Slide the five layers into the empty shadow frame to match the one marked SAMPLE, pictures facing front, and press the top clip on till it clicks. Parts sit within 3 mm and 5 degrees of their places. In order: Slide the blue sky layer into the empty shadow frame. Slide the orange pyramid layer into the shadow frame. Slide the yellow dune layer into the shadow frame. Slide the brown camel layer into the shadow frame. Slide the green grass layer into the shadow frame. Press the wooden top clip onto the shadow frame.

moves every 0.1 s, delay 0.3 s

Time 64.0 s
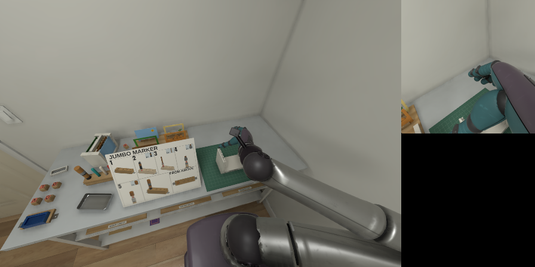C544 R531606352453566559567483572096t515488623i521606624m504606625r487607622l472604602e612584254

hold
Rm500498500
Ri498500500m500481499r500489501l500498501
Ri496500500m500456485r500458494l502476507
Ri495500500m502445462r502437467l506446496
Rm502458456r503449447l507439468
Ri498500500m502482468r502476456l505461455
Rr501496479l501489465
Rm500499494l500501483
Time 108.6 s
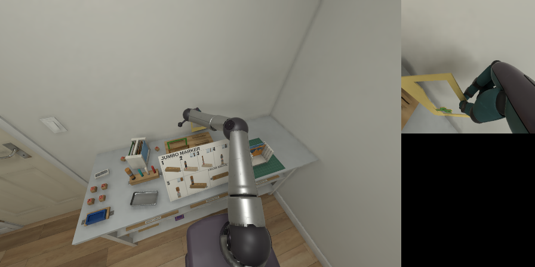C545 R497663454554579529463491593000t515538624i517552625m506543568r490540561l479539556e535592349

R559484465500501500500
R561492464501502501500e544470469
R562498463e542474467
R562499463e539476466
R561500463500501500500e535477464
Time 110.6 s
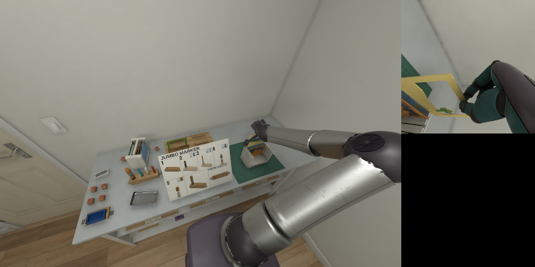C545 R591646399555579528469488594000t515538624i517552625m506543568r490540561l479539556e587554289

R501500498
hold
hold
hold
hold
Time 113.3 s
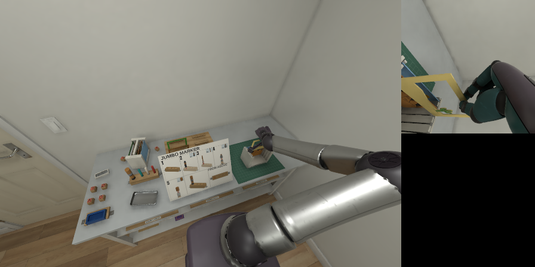C545 R598654395555578530471483594000t515538624i517552625m506543568r490540561l479539556e598564285

R499538499e521538509
R499540499e520540508
R499541499e518541509
R499538499e515538508
R499532499e512533506
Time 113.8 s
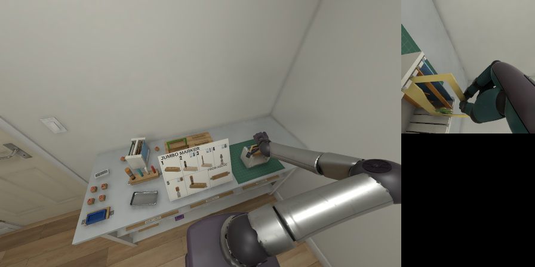C545 R598666395555578530471483594000t515538624i517552625m506543568r490540561l479539556e605575287

R499523499e508524504
Re504514502
R499505500
hold
hold
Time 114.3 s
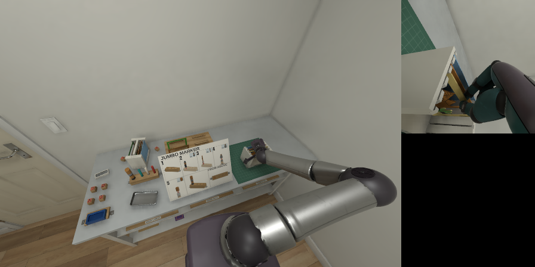C545 R598681395555578530471483594000t515538624i517551625m506543568r490540561l479539556e611590290

R500498498t501503499i501497499
R500495497t500501500i500499500
R500485497t500499500i500501500
R499473498t500497500i500503500e492474494
R494458501t500495500i499505500e483459497
R487447504499501500500t500495500i498513500m500500503r500500502l500500501e474448500
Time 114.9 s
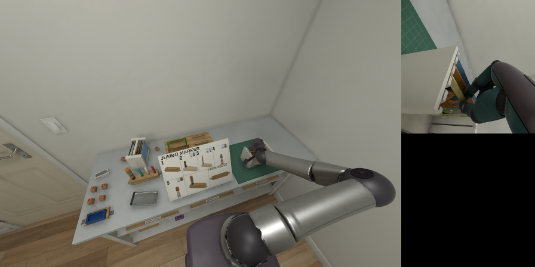C545 R598681395555578530471483594000t515538624i517552626m506543568r490540561l479539556e612591290

R474445512498501501500t500498500i498513499m500500504l500500502e465445510
R460451519498500501500i499506498m500500504r500501503l500500503e460450521
R448465526497500501500i500501499r500500502l500500502e460463532
R441479529497500500500m500500502r500500502e463477540
R436490528497500500500i500499501l500500501e466489544
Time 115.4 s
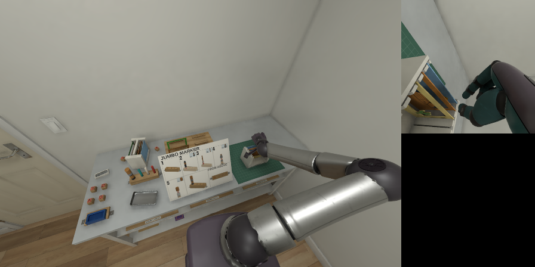C544 R595665397555578529472484595004t514532624i516560626m506543571r490540563l479539557e604575290

R434495526497500501500e468496544
R432497521497500501500r500500501e469500542
R431498517497500501500e469502540
R429499510497500500500e468503537
R428499505496500500500e468504534
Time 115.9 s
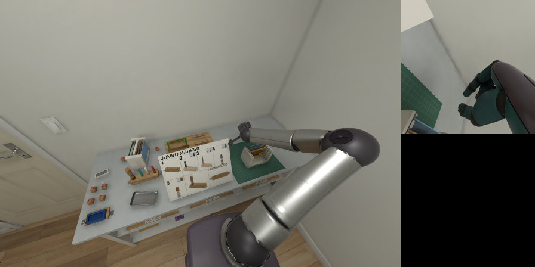C545 R572656408554580526472488595004t515533624i515561626m506543574r490540565l479539559e589565305

R428499499496500501500e467504531
R428499495497500501500e466504529
R429499492497500501500e465504528
R429499491497499501500e463506527
R429499490497499501500e462507526
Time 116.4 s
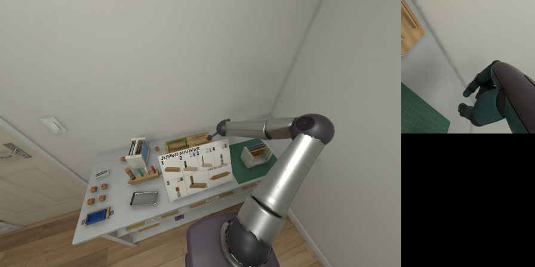C545 R543656413553582522472492596004t515533624i516561626m506543574r490540566l479539560e576566321

R429499490497500501500e459509525
R429499490497500500500e457511525
R429499490496500500500e455513524
R430499490e453514522
R430499490497500501500e452515519
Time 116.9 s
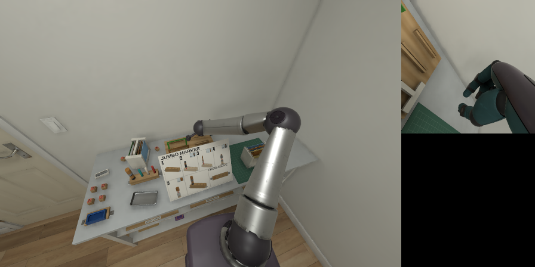C545 R513656409552584519472496596004t515533624i516561626m506543574r490540566l479539560e561568332

R430500490497500501500e450517517
R431503490497500501500
R436513491497500501500
R443524492497500501500
R457537494
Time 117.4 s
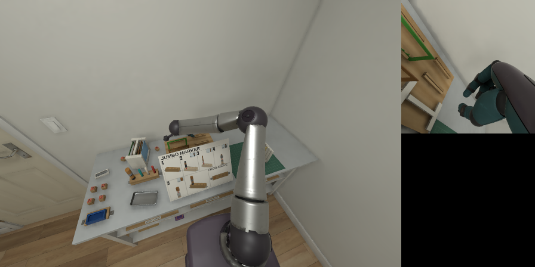C545 R483656406551585514472501596004t515533624i516561626m506543574r490540566l479539560e542574340

R471545495
R486543497
R495534498
R499520499e497515505
hold
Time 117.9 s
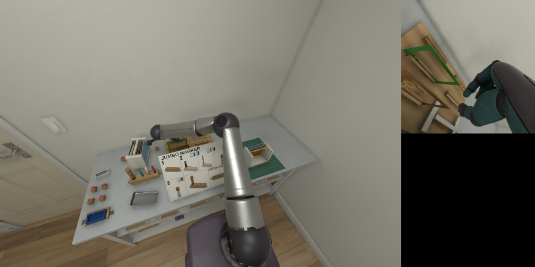C545 R461667403551585511472505596004t515533624i516561626m506543574r490540566l479539560e523584346

R501502499
hold
hold
hold
hold
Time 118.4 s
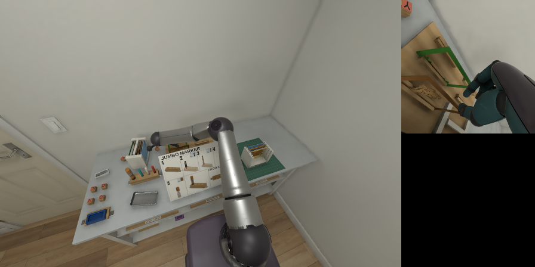C545 R459676402551586511472504596004t515533624i516561626m506543574r490540566l479539560e520591347

R502499499
R503499499
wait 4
R501505499t501499501i500501500
R501511499
R502516499
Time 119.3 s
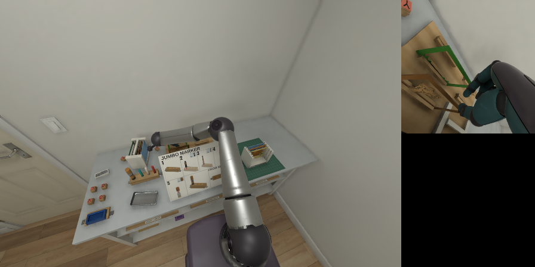C545 R460676402551586511472504596004t515533624i516561626m506543574r490540566l479539560e521590348

R502518499500499500500
R502517499
R502515499
R502509499
hold
